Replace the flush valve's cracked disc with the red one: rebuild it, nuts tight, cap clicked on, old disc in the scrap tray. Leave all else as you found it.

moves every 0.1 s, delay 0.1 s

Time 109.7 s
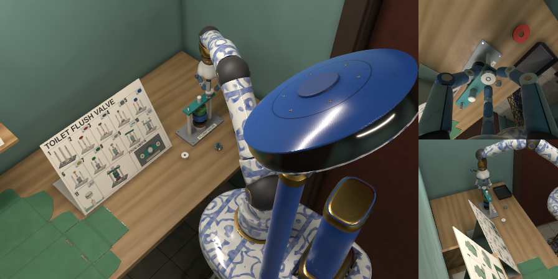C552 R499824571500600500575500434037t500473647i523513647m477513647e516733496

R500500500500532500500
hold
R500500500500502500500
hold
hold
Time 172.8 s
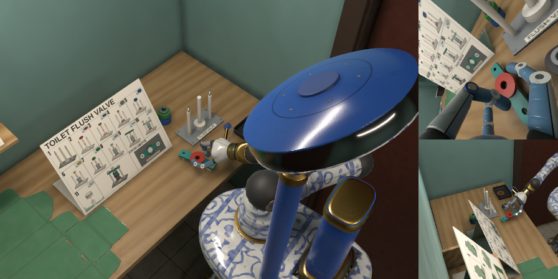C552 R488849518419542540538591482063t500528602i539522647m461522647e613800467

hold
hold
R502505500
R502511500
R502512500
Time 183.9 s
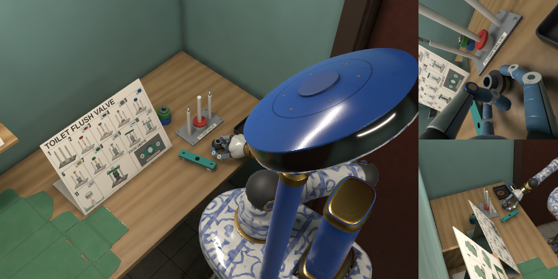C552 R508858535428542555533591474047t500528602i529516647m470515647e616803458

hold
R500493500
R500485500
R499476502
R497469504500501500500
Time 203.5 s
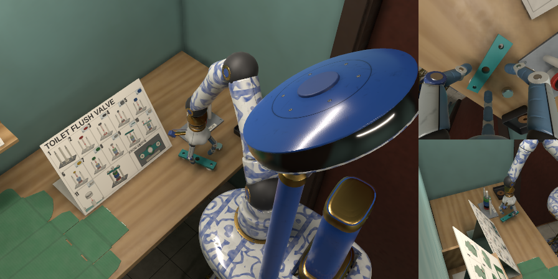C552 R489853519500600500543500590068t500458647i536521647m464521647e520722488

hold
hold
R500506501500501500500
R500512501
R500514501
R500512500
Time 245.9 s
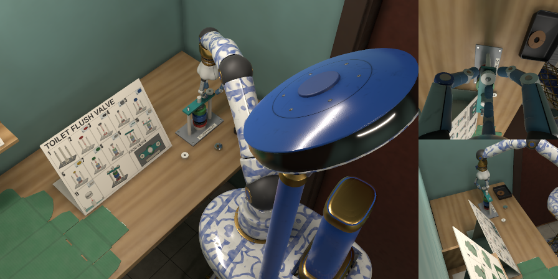C552 R499825571500600500544501410039t500472646i524514647m477514646e518732497

R499488499
R500483499m499500500
R502481498499498500500m501501500
R507484488500490500500
R511490474500481500500
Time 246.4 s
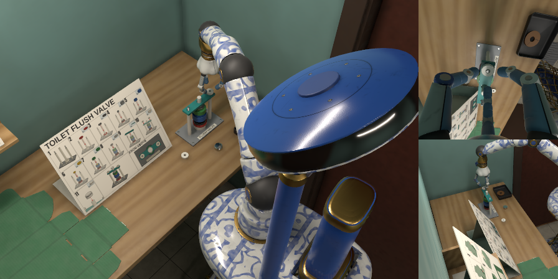C552 R499818570500600500544500410041t500472646i524514647m474514647e518730495

R508497461500469500500m501500500
R502505454499459500500
R495512455499453499500
R492515458499451499500
R488518462499451500500e508491490
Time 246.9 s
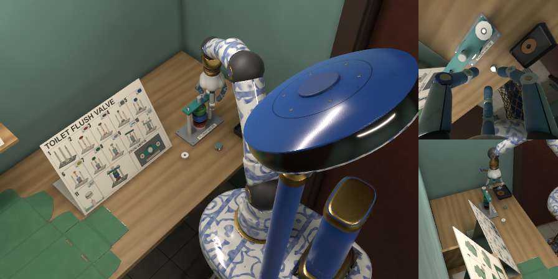C552 R500819549500600501591500459040t500472646i524514647m475514647e523716483

R486519466499451500500e508495495
R485521469499450500500
R484522471499451500500
R482524472499451500500
R481526474500451501500
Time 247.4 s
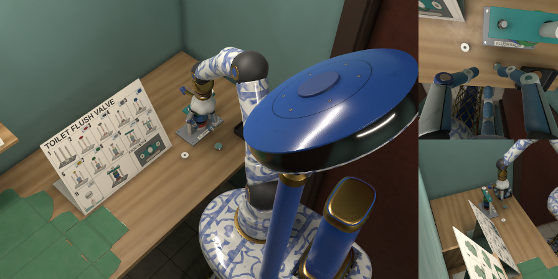C552 R493830532500600500589499546040t500472646i524514647m476514647e526714480

R478529477500451501500
R476532480499451500500e493517519
R473536487499454500500e490524524
R473537495500459501500e486528525
R478532501500471501500e486526521
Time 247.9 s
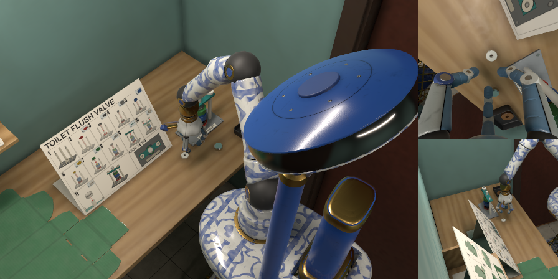C552 R482845522500600500529500596040t500472646i524514647m476514647e522721487

R486523504500483500500e490520516
R493513503500492500500
hold
hold
R501499501
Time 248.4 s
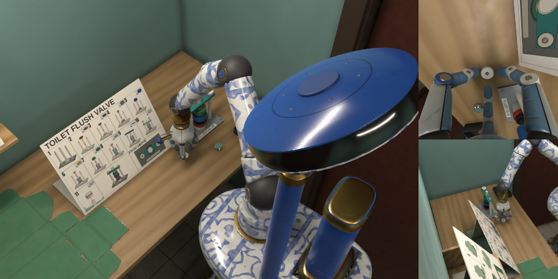C552 R475856523500600500498500600040t500472646i524514647m476514647e517730495

hold
R503500501
R505502500501500501500
R504507500
R501513500500500500500
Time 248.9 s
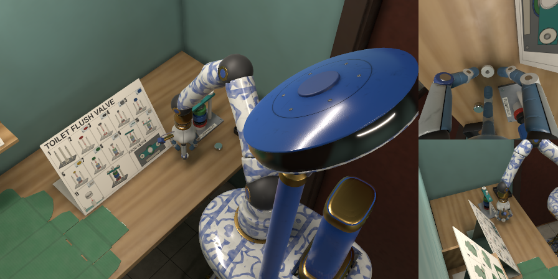C552 R476857524499600501498499600040t500472646i524514647m476514647e518730495

R500515500
R500514500
R500508500
hold
hold
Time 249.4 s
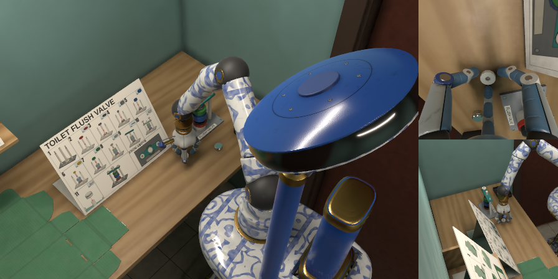C552 R476863524500600500498500600040t500472646i524514647m476514647e515734497

Rt500502501i497499500m503498500
Rt500504501i495497500m505497500
Rt500505500m505497500
Rt500506500i496497500m505497500
Rt500510496i488493494m512493494
Rt500522489i474485483m527485483
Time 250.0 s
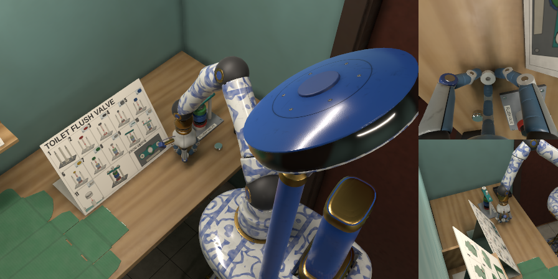C552 R476863524500600500498500600027t500479647i518510647m482510647e515734497

Rt500517492i479488488m521488488
Rt500517492i479488488m521488488
Rt500519490i476487485m524487485
Rt500519491i477487486m523487486
Rt500517492i478487487m522487487
Ri479488487m521488487
R500498500t500515492i480488488m520488488
R500494500t500514493i482489490m518490490
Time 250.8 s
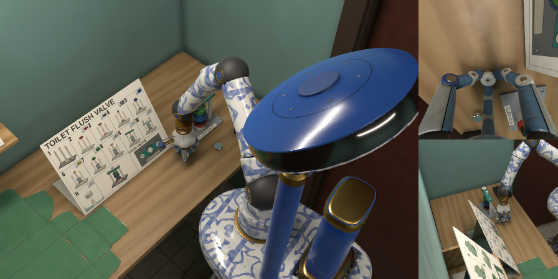C552 R476863524500600500498500600021t500481646i516509645m484509645e515734497

R500487500500498500500t500513494i483490491m517490491
R500477501500486500500
R500467501500471500500i484491491m516491491
R501463503500459500500t500512495i484491492m515491492
R501462505500451500500t500511495i485491492e530490498
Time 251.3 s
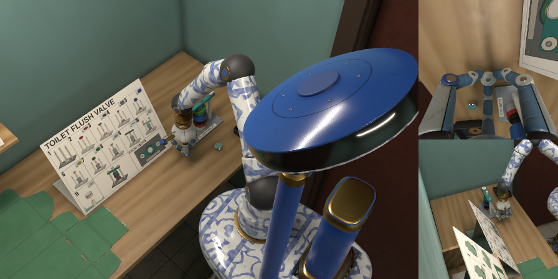C552 R476854524500600501478499598022t500481646i516509646m484509646e520728494

R501465508499448499500i486492493m514492493
R501468510499447499500t500510495i487492493m513493493
R501470511500447500500t500510496i487493494
R501471512500447500500m512493494e522503504
R502472514500447499500e521507507
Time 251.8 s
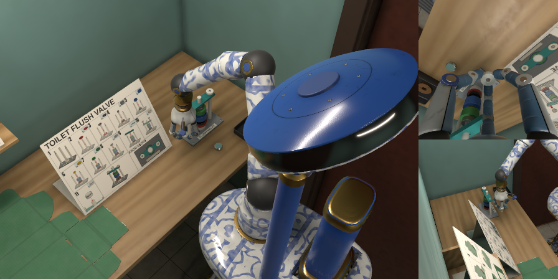C552 R477836528499600501409499541022t500481646i516509646m484509646e534725494

R502474517500447499500i488493494
R502475520499447500500t500509496i489493495m511494495
R502476523499447500500t500508496i490494495m510494495
R503478529500448499500t500507497m509495496
R503482533501450499500i491495496m508495496e507521515
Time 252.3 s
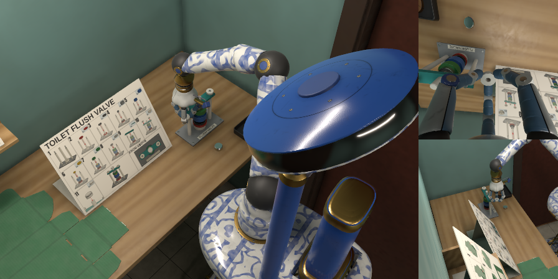C552 R478821537499600500414499449022t500481646i517509646m484509646e543729497

R503495529500461500500i490495495m509494496e504522515
R503507522500474500500e501519512
R501509511500487500500
hold
hold
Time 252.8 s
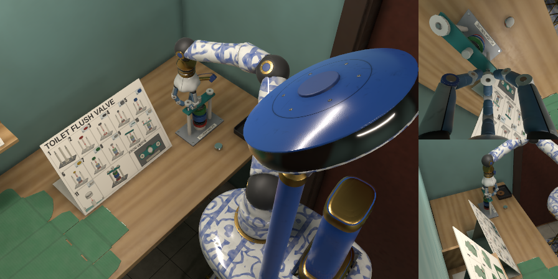C552 R480819550500600500459500409022t500481646i516510646m483509646e545738504

R500500500501500500500
hold
Ri492494496m510495495
R499500500
R499502501
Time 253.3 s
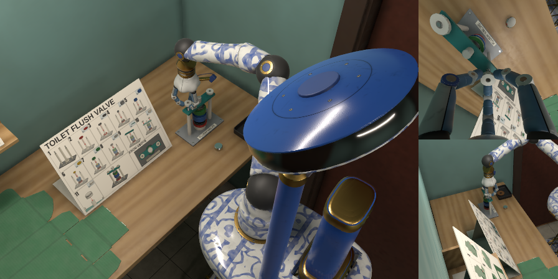C552 R480820550500600500459500409022t500481646i516510646m483509646e545738504

R499506501
R499510500i490494495
R500511500t500508496
R501511500
R501510500t500511496i488494495m513493494
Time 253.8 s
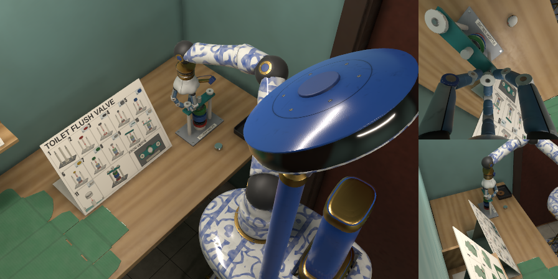C552 R479822550500600501459500409022t500480646i516508645m483509646e544739504

R500504500t500514494i485492492m518490490
Ri484491491m517489490
Rt500512495i486492493m515490492
R500501500500503500500t500509496i489494495m512492494
R500501500500522500500t500508497i491495496m510493495
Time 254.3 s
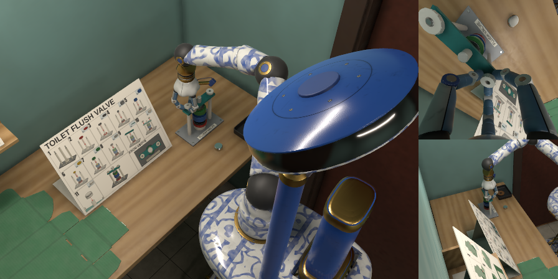C552 R480825550500600501459500409019t500482645i515508645m485509645e544740505

R500500500500543500500t500507497i492496496m509494496e493492496
R500500500500553500500t500506497i493496497m508494496
R500500500500555500500i494497497m506495497
R499500499500555500500t500505498i495498498m505495498e490490494
R499500499500555500500t500507497i493498497m506495497
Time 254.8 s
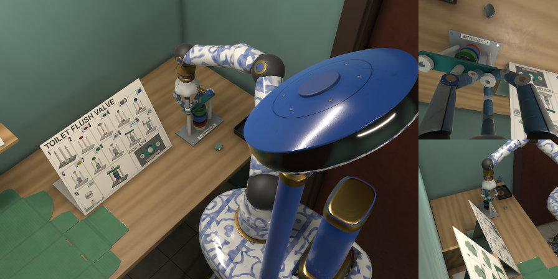C552 R480825550500600501409500458020t500481646i515507645m485509645e540736502

R499500499500555501500t500510496i490497495m509494495
R499500499500555501500i491496496m510494495
R499500500500555501500e490493494
R498500500500555500500t500511496
R498500500500555500500
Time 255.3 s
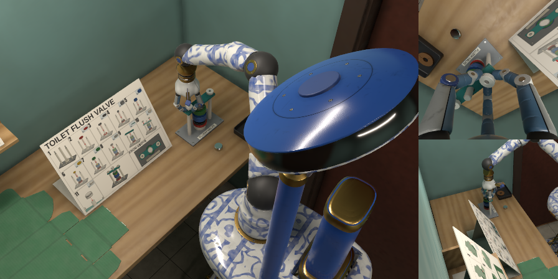C552 R480825550500600501416500554020t500480646i514507645m484508645e535731499

R498500500500555501500t500510496
R498500500500555501500t500509496i494497497m508495496e490493494
R497500500501555500500t500507497i497498498m507496497
R497500500501555500500i498499499m506497498
R497500500501555501500t500506497i499499499e488495493
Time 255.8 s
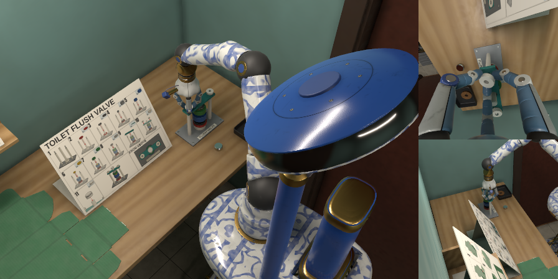C552 R480825550500600500500500600020t500480646i514508645m483507646e529727495

R498500501500555501500t500507497i498498499m508496497
R498500502500555500500i498496498m510496496
R498500501501555500500t500508497i495495497m512494494
R498500501501555500500t500509497e489497494
R499500502501556500500
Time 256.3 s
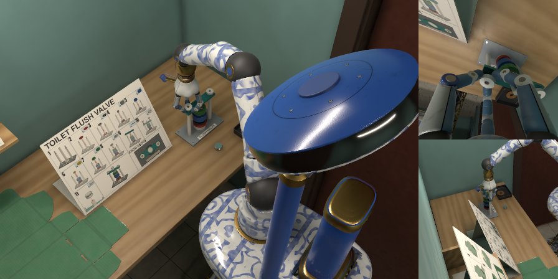C552 R479825549500600500584500554020t500481645i514508645m482508646e522724491

R499500502501555500500t499507497m510494495
R499500502501555500500t499505498i496496498m509495496
R500500501501555500500t499504498i498497499m507496497
R500500501501555500500t499503499i499498499m506496498e489499494
R500500501500551500500t500502499i499499499m505497498e485500493
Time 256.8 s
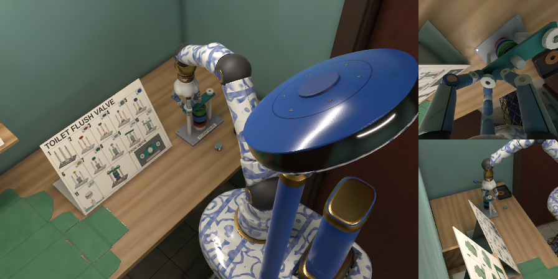C552 R479825549500600500591500458021t500482645i515508646m483509646e515723487

R500500501500533500500
Rm504496498
Rt500504499i496497499m507495497
Rt500503499i497498499m506495497
Rm505496498
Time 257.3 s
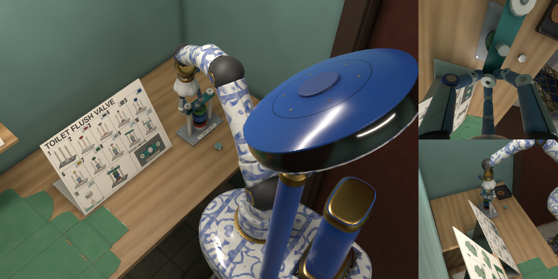C552 R479825550500600500560500420021t500482646i516509646m483509646e511723485

R500498500500499500500t500501499i499500499m502499499
R500497500500498500500t500499500i501500500m499500500e496499497
R501497501500497500500t500499500i501501500m499501500e495499496
R500498500500494500500t500498500i502501500m498501500e496500498
R500500500500476500500t500497500i503501500m498501500
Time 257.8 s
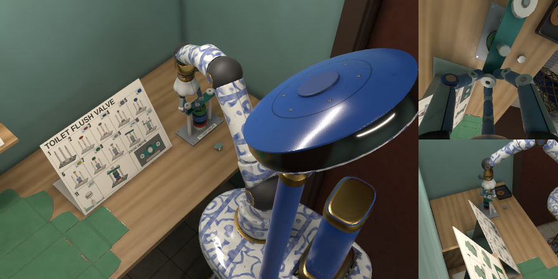C552 R479824550500600500563500422024t500480646i517509646m481510646e510723484

R500500500500457500500t500495500i505503500m496502500
R501500500500447500500t500495500i505503500m496502500
R501500500500446500500m497502500
R500500500500445500500
R500500500500445500500t500499501e514502508
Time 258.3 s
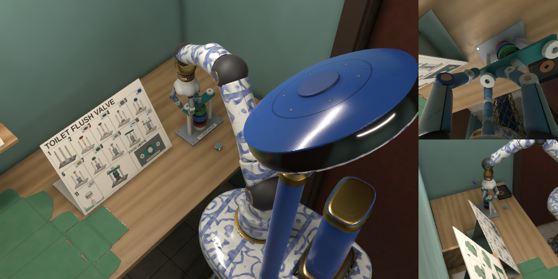C552 R479824550500600501598500482036t500474646i522512646m477513646e513723486

R500500500500446500500
R500500500499446500500
R500500500499445500500
R500500500500445500500
R501500500500445500500e514503508
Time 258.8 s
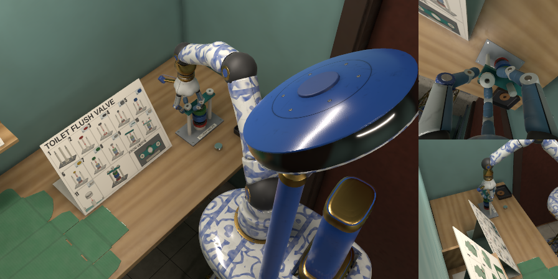C552 R479824550500600500561500579037t500473647i523513646m477513647e520724490

R500500500500446500500
R500500500500446500500
R500500499499445500500
R500500500499445500500e514507509
R500500501500446500500
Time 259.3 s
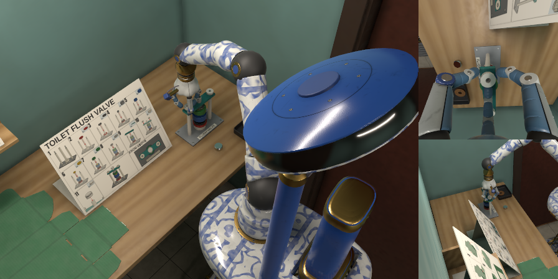C552 R479824550500600500466500594037t500473647i523513646m477513647e526725493

R500500500500446500500
R500500499500445499500
R500500500500445500500e513509508
R500500501500446500500
R501500500500446500500
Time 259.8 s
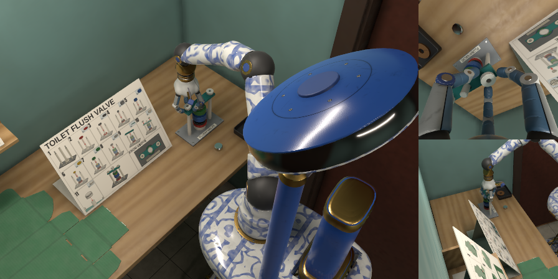C552 R479824550500600500403500523037t500473647i523513646m477513647e533729497

R500500499500446500500e512509508
R500500500500445499500
R500501501500445499500
R500501500500446500500
R500502500500450500500e511513508
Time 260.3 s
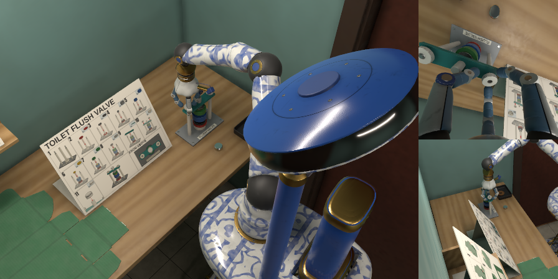C552 R479825550500600501428501431037t500473647i523513646m477513647e539734501

R500501500500468500500
R500500500500487500500
hold
hold
R500500500500502500500t500503500i499499501m502499500
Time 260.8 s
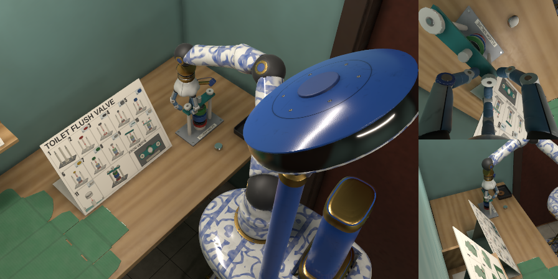C552 R480825550500600501460501408037t500473647i523513646m477513646e542737503

R500500500500503500500t500505500i497498501m504498500
R500500500500503500500t500505500i496498500m504498500
R500500500500503500500t500505500i495497500m504498500
R500500500500503500500t500501499i498499499m501499499
R500500500500506500500t500505498i493497497m506497497
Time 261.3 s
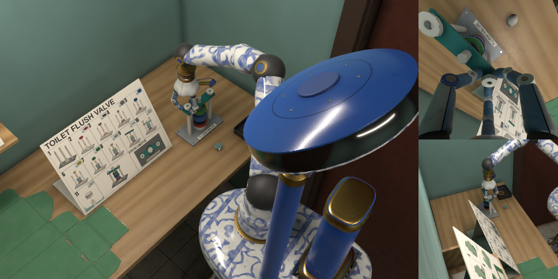C552 R480825550500600501455500411026t500480647i519510647m481511647e542737503

R500500500500523500500t500501500i498499500m502499500
R499499500500543500500t500502499i497498499m502499499
R500499499500553500500t500506497i492495496m508495496
R500500500500554500500t500511495i485492492m514492493e491491494
R500499500500554500500t500511495
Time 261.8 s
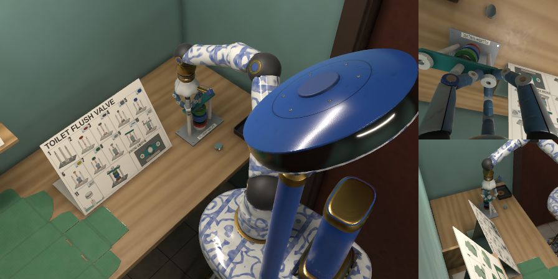C552 R480825550500600501411500454020t500482645i515508645m484509645e538734501

R500499500500554500500t500508497m513493494
R500499500500554500500i492496496m504498498
R500499500500555500500t500502500i495499498m500500501e490493493
R500499500501555500500t500500501i498501500m497501502
R500500500501554500500t500498501i500503501m495501503
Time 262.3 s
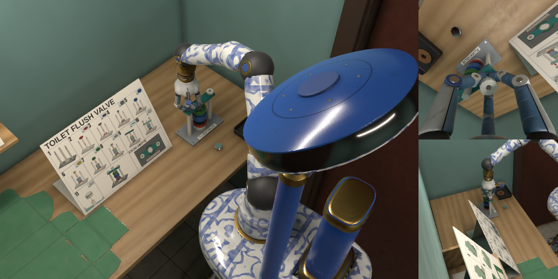C552 R479825550500600500413500549004t500488644i509504642m493505642e532729497

R499500500500554501500t500497501i502503502m495501502
R500500500500554501500t500499501
R500499500500554500500t500497501i504502501m498502501e490495494
R500500500500554500500i503501501m498502501
R500500500500555500500t500497501i503501501
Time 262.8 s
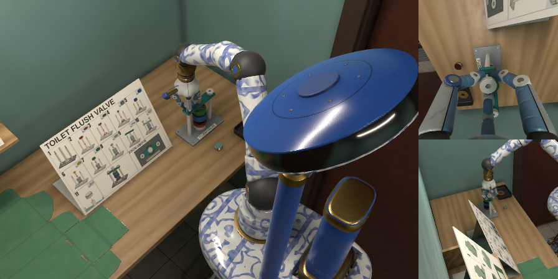C552 R479825550500600500493500600013t500485645i512507645m487507644e526726493

R500499500500555500500i502501501m498501501
R500499499501554500500
R500500500501554500500e489497494
R500500500500554500500
R500500500500554500500
